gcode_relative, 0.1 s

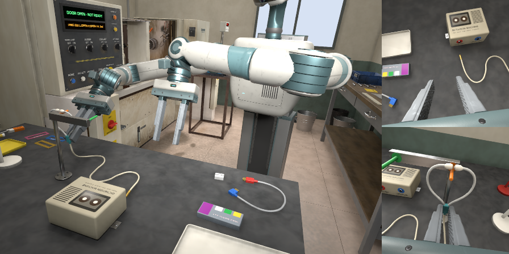R 716 -407 113, 80 18 -57, 23 -97 1, 13. L 605 -121 147, 41 8 -91, 20 -98 0, 51. Base. Camera 1135 270 442, -80 -47 -36, -52 85 5

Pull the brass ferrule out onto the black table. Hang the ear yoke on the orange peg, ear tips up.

T1 G91 G1 X0.0 Y0.0 Z0.0 A0.0 B0.0 C0.0 S0.4
